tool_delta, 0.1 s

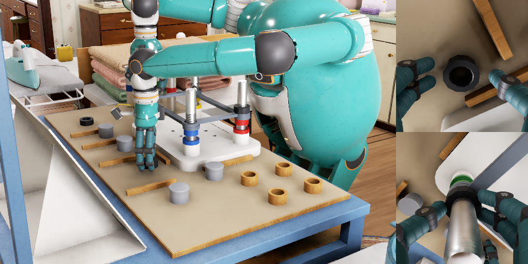R -140 374 1330, 0 100 0, 98 0 -21, 33, tips 0 -25 145, 12 25 146, -12 24 146. L -120 484 1105, 1 100 1, 8 -1 100, 60, tips 0 39 145, 12 -38 147, -12 -38 147. Base. Camera 516, 0 35 94, 100 0 0

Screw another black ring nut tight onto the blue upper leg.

R500500499500500554485t500514495i500488497m500488497 L500500501500500500501t500500500i500500500m500500500
